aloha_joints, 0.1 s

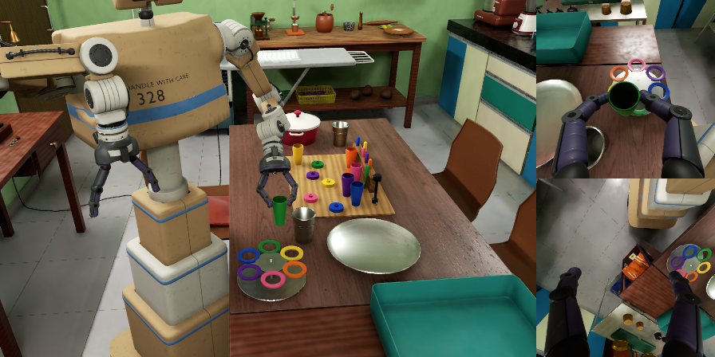R joints 116 43 -101 129 -84 19 85, 309 -269 361, 0 0 -100, 0 100 0, 126, tips 0 -74 146, 0 74 147. L joints -12 36 -25 127 -21 -41 124, 346 157 186, 64 -47 -62, -60 -80 -1, 37, tips 0 26 146, 0 -28 146. Torso joints 614. Base. Camera 1178 -628 882, -65 59 -48, 68 74 -2
[-0.215, 0.628, -0.431, 2.211, -0.368, -0.709, 2.157, 0.29, 0.000, 0.026, 0.146, 0.000, -0.028, 0.146, 2.031, 0.753, -1.762, 2.243, -1.462, 0.335, 1.477, 1.00, 0.000, -0.074, 0.146, 0.000, 0.074, 0.147, 0.614, 0.000, 0.000, 0.000]

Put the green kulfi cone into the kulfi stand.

[-0.143, 0.589, -0.483, 2.100, -0.430, -0.634, 2.121, 0.18, 0.000, 0.011, 0.142, 0.000, -0.007, 0.140, 2.031, 0.754, -1.762, 2.244, -1.463, 0.336, 1.477, 1.00, 0.000, -0.074, 0.146, 0.000, 0.074, 0.147, 0.614, 0.000, 0.000, 0.000]
